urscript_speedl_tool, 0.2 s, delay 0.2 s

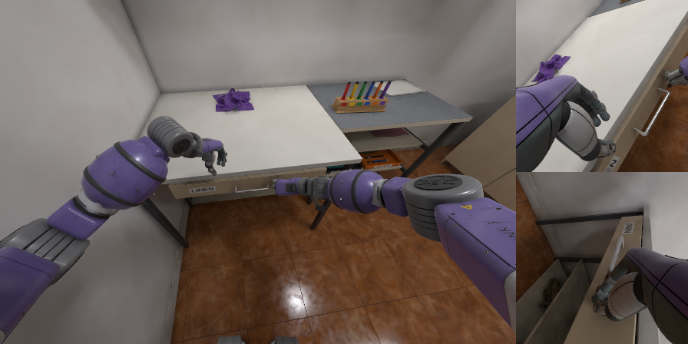R 96 606 451, -11 68 72, -99 0 -15, 0, tips 15 42 124, 21 51 126, 4 49 125, -12 47 119. L -136 424 395, 0 100 0, -35 0 -94, 29, tips 15 -25 125, 24 -69 125, 6 -69 125, -10 -40 66. Base. Head 0 49. Camera 1327, 0 75 66, 100 0 0

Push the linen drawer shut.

speedl(in_tool([-0.019, -0.005, 0.013, 0.00, 0.00, 0.00]), a=5) # right
rq_move(255) # right
set_thumb([0.000, 0.000, 0.000]) # right
set_index([0.000, 0.000, 0.000]) # right
set_middle([0.000, 0.000, 0.000]) # right
set_ring([0.000, 0.000, 0.000]) # right
speedl(in_tool([0.000, 0.000, 0.000, 0.00, 0.00, 0.00]), a=5) # left
rq_move(177) # left
set_thumb([0.000, 0.000, 0.000]) # left
set_index([0.000, 0.000, 0.000]) # left
set_middle([0.000, 0.000, 0.000]) # left
set_ring([0.000, 0.000, 0.000]) # left
set_base([0.000, 0.000, 0.00])
set_head([0.00, 0.00])
